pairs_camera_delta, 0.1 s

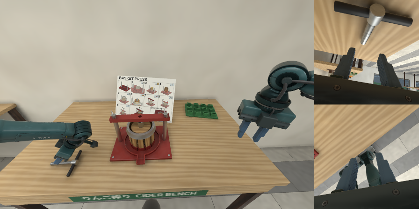R 310 106 386, 1 83 56, 91 22 -35, 34. L -432 232 511, -69 64 35, 9 55 -83, 42. Base. Head -2 34. Camera 553, 0 -83 -56

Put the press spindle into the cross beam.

L: position x=-1 y=+21 z=+14 rotation rx=+0.0 ry=+0.6 rz=+0.3 | base forward=+0 left=+0 turn_left=+0.0 | head pan=-0.1 tilt=+0.0
